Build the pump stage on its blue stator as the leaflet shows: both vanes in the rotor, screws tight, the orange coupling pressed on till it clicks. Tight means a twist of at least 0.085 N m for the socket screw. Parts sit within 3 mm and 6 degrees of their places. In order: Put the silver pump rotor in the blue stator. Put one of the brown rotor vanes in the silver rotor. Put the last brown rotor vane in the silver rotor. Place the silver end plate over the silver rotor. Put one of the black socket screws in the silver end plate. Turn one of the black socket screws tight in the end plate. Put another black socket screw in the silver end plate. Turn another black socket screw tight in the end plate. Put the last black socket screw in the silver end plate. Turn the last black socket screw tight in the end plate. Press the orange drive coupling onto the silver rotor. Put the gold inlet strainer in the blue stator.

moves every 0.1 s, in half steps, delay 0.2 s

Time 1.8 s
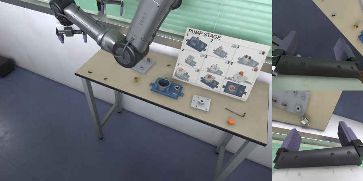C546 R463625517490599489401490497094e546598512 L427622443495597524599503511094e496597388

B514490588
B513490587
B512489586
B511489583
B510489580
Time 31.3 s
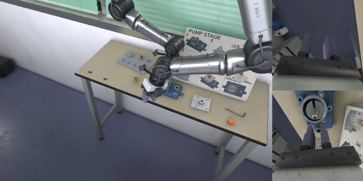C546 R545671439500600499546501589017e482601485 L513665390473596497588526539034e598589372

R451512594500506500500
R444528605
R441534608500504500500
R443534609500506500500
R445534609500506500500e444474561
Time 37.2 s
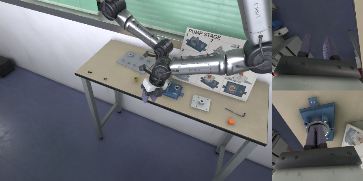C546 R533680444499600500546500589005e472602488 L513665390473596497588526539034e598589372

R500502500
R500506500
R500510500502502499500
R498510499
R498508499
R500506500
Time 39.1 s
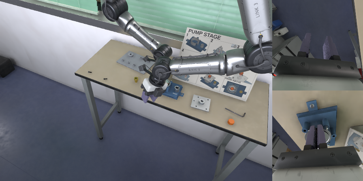C546 R533687444500600501547499588005e474602486 L513665390473596497588526539034e598589372

hold
hold
hold
hold
hold
R495498503 L504502501498502499500
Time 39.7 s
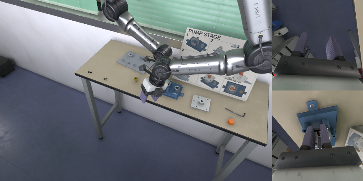C546 R533687444500600501547499588017e474602486 L513665390473596497588526539050e598589372

R479486509497500495500 L525508507497512495500
R457470519494500490500 L553518517497526489500
R429452530492500485500 L586528526497544482500
R411438537491500481500 L609536534498558479500e523472463
R401432543489500478500 L621540536498566477500
R403430542489500478500e369450569 L621540536501568475500
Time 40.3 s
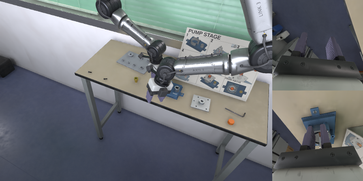C546 R525681448506600498547499588017e463601494 L523668393479598498595521522050e601586369

R419442536491500481500 L624538539505568476500
R439456525494500486500 L625538537508566477500
R470476512496500493500 L625538535512566480500
L625538535514566481500e496496484
R500500500 L623538536516566481500e489500487
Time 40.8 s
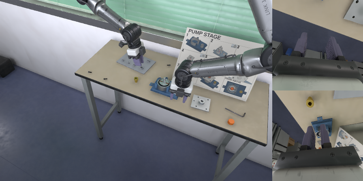C546 R504666457522597490546498589017e435590509 L554678402501600506593502464050e605581362

L619536535517564482500
L597530531518554486500
L573522522515538490500
L537510510508520494500
hold
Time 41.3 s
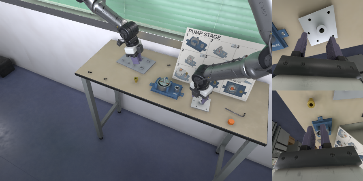C546 R502665458523597490546498589017e433589510 L584687411521597514560498420050e604581361

L500500500
hold
L500502500
L498508499
L498516499
L498526499
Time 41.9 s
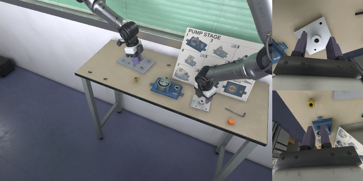C546 R502665458523597490546498589017e433589510 L589689412525596515552500415050e603581361

L498530499500498500500
L498526499
L499516498
hold
hold
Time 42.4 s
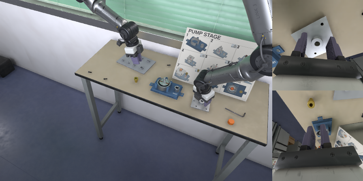C546 R502665458523597490546498589017e433589510 L589695412525596515553499415050e601584364

hold
L502500501500500500460
L502500501500500500460
L500500500500500500460
hold
L500500500500500500460
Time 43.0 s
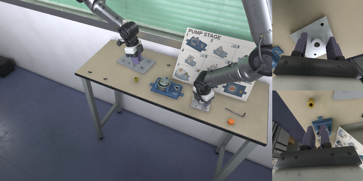C546 R502665458523597490546498589017e433589510 L589696412525596515553499415046e600585364

L500500500500500500467
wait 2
L500498500
L499486502499502502500
L495470503499506502500
L485454510501516504500e506488479
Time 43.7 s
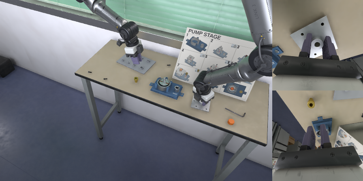C546 R502665458523597490546498589017e433589510 L588695412525596515553499415029e600585364

L466446519500532506500
L446448531500552508500
L431454541499566510500
L421460546497576510500
L419462546496580507500e432542514
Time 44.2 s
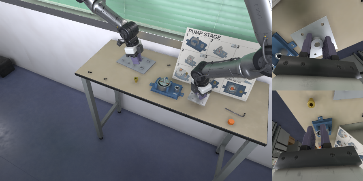C546 R502665458523597490546498589017e433589510 L582685416524597510533501406029e600583360

L418464548497580503500e420544517
L417464545496580501500e413544523
L418462548494582498500e407542530
L418464548495580496500
L419468544494576492500
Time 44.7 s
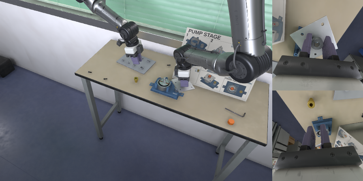C546 R502665458523597490546498589017e433589510 L562675427519598492465499407029e583593364

L427478540493570490500
L443494532494556492500
L461512522495538495500
L480520511499520498500
L492522506501508498500
